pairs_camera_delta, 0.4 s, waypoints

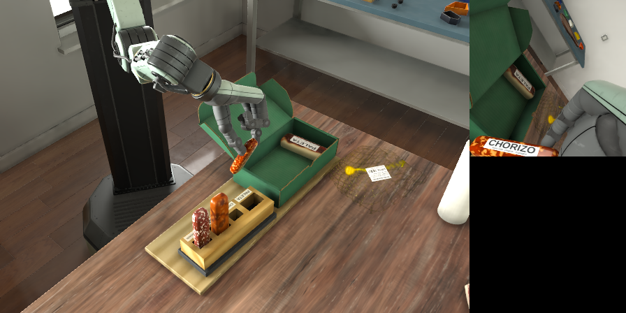R 30 -31 991, 29 88 39, 72 -46 52, 12, tips 20 34 149, 21 76 150, 8 53 82, -14 50 72. Base. Camera 843, 0 -75 -67

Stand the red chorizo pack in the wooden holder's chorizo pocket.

position x=-28 y=+52 z=-46 rotation rx=-1.0 ry=-0.8 rz=-2.1 grip=-12 thumb thumb_x=+1 thumb_y=+5 thumb_z=+0 index index_x=+1 index_y=-5 index_z=-1 middle middle_x=+0 middle_y=+0 middle_z=+0 ring ring_x=+0 ring_y=+0 ring_z=+0 | base forward=+0 left=+0 turn_left=+0.0
